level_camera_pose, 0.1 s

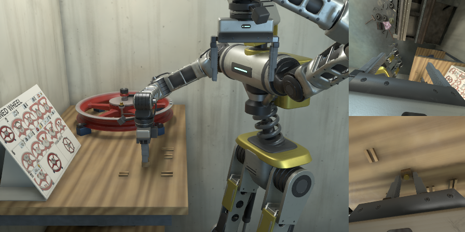R -112 580 1256, 0 100 0, 2 0 100, 33. L 146 184 812, 0 100 0, -100 0 7, 110. Base. Camera 616, 0 32 95, 100 1 0
R472645564500600500502500600033 L537546453500600500400500507110 B500500500

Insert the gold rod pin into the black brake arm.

R472646564500600500502500600000
